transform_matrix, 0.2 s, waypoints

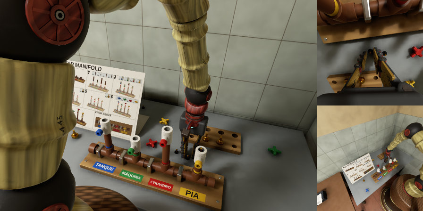R 434 -318 31, -1 0 -100, 44 90 0, 23. Base. Camera -118 -166 638, 82 -4 -57, -4 -100 2
matrix: -0.896 0.445 -0.006 0.434 0.445 0.896 0.003 -0.318 0.007 0.000 -1.000 0.031; gripper: 0.023
base: 0.000 0.000 0.000

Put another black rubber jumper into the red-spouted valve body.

matrix: -0.896 0.445 -0.005 0.434 0.445 0.896 0.002 -0.319 0.005 0.000 -1.000 0.031; gripper: 0.000
